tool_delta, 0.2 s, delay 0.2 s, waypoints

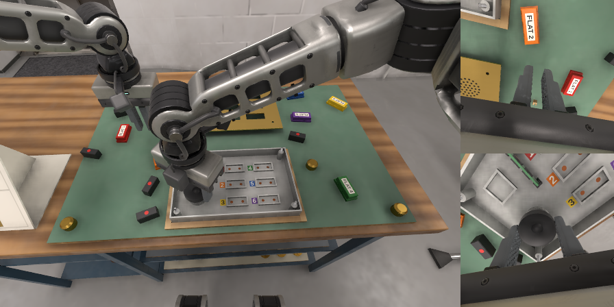R -71 397 205, -1 100 0, 88 0 -47, 48. L -199 362 355, 0 100 0, -100 0 -5, 14. Base. Head 0 53. Camera 450, 0 80 60, 100 0 0

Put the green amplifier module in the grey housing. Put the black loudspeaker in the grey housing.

R500500509500501499490 L500500500 B500500500 E502499
